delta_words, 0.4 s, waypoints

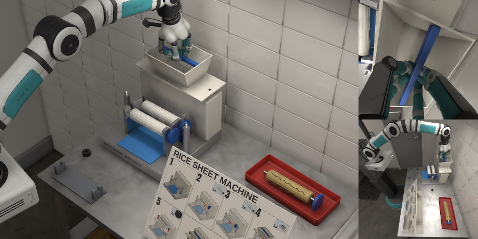R -26 1116 1658, 15 98 16, 96 -18 21, 11, tips 0 -25 146, 9 -1 150, 2 4 144, -7 9 148, -22 -10 146. Base. Camera 1438, -2 65 76, 100 3 0

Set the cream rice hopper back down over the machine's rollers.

R left 78 down 11 near 90 tipnear 2 ccw 2 tipleft 1 open 3t500520489i466510473m487479480r519474475l524515484 B500500500
